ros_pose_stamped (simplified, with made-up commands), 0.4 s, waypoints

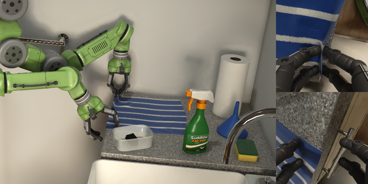R 317 457 -11, 25 52 -82, -34 -74 -58, 62, tips 18 -42 147, 18 36 147, -18 36 147, -18 -41 147. L 152 643 32, 0 0 -100, -58 -82 0, 0, tips 18 6 148, 18 -9 148, -18 -11 148, -18 4 148. Camera 1411 -478 772, -65 64 -40, 67 74 9
right_pose: {position: {x: 0.3171, y: 0.4574, z: -0.0108}, orientation: {x: -0.931, y: 0.206, z: -0.067, w: 0.295}}
right_gripper: {position: 0.0623}
right_thumb: {thumb_x: 0.0184, thumb_y: -0.0421, thumb_z: 0.1466}
right_index: {index_x: 0.0184, index_y: 0.0362, index_z: 0.1467}
right_middle: {middle_x: -0.0184, middle_y: 0.0362, middle_z: 0.1467}
right_ring: {ring_x: -0.0184, ring_y: -0.0411, ring_z: 0.1465}
left_pose: {position: {x: 0.1519, y: 0.6431, z: 0.0317}, orientation: {x: 0.953, y: -0.302, z: 0.001, w: 0.002}}
left_gripper: {position: 0.0000}
left_thumb: {thumb_x: 0.0183, thumb_y: 0.0063, thumb_z: 0.1480}
left_index: {index_x: 0.0184, index_y: -0.0088, index_z: 0.1475}
left_middle: {middle_x: -0.0184, middle_y: -0.0107, middle_z: 0.1478}
left_ring: {ring_x: -0.0184, ring_y: 0.0038, ring_z: 0.1482}

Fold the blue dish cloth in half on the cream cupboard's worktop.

right_pose: {position: {x: 0.3125, y: 0.4560, z: -0.0080}, orientation: {x: -0.931, y: 0.206, z: -0.066, w: 0.294}}
right_gripper: {position: 0.0485}
right_thumb: {thumb_x: 0.0184, thumb_y: -0.0350, thumb_z: 0.1467}
right_index: {index_x: 0.0184, index_y: 0.0284, index_z: 0.1468}
right_middle: {middle_x: -0.0184, middle_y: 0.0284, middle_z: 0.1468}
right_ring: {ring_x: -0.0184, ring_y: -0.0341, ring_z: 0.1466}
left_pose: {position: {x: 0.1520, y: 0.6432, z: 0.0318}, orientation: {x: 0.953, y: -0.302, z: 0.001, w: 0.002}}
left_thumb: {thumb_x: 0.0183, thumb_y: -0.0080, thumb_z: 0.1415}
left_index: {index_x: 0.0184, index_y: 0.0103, index_z: 0.1386}
left_middle: {middle_x: -0.0184, middle_y: 0.0088, middle_z: 0.1388}
left_ring: {ring_x: -0.0184, ring_y: -0.0160, ring_z: 0.1377}
